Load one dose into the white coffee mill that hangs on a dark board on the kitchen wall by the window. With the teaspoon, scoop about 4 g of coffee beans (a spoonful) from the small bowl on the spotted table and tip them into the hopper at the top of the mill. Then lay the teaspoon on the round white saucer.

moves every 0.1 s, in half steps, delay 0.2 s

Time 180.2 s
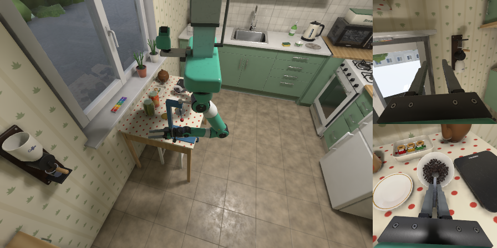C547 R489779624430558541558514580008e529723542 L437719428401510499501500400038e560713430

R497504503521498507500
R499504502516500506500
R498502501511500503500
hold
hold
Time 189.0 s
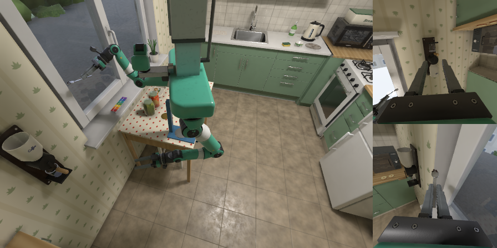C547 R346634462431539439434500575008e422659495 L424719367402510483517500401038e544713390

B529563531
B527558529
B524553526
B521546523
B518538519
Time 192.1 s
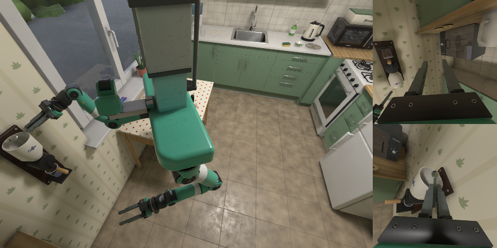C547 R324639373426537443433446552008e399667414 L421719301407510466534500406038e535713344

R515482525458500456500
R516480527453500451500
R516482527453500453500
R513484523459500460500
R511488518470500469500
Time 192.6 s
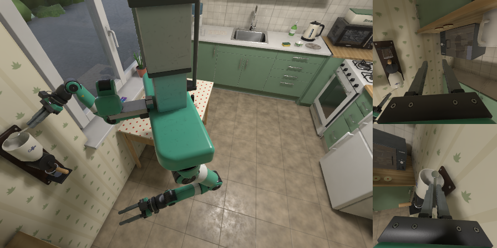C547 R326637376433540437426468559008e398662419 L421719301407510466534500406038e535713344

R507492510
R504496505491500490500
hold
hold
hold
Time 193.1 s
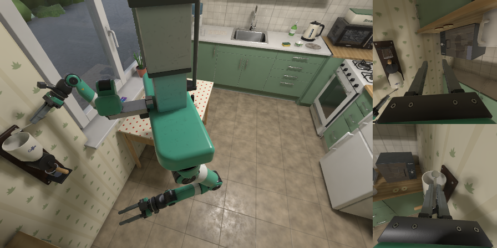C547 R328634379442539428422499563008e397659425 L421719301407510466534500406038e535713344

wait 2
B499498499
B496492496
B492484492
B487474487
B482465483
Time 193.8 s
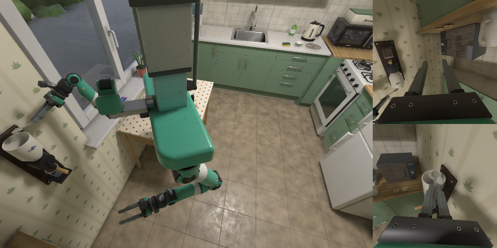C547 R328634381442539428422500563008e397659427 L420719302406510466534500406038e536713345

B477457479
B473451476
B470446473
B468441471
B466437469
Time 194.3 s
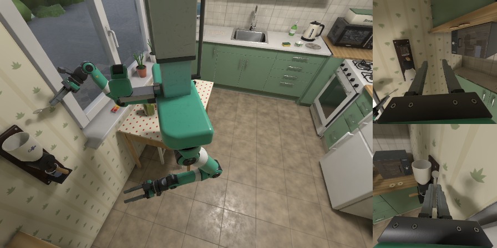C547 R334634414437539433427500568008e405659451 L421719329404510473527500404038e538713361

B465434467
B464433466
B464433467
B464434468
B465437469
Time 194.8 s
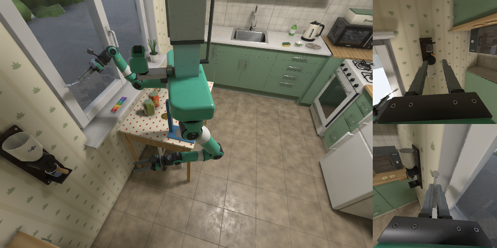C547 R348634466430539440435500576008e422660494 L425719371402510484517500401038e545713390

B468441470
B471446473
B475452476
B478459480
B482467483
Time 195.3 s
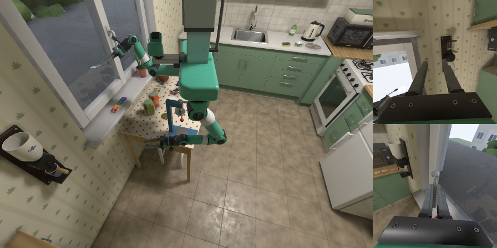C547 R367634512424539447443500582008e443660533 L433719410401510494506500400038e555713417

B487475488
B492485492
hold
hold
hold
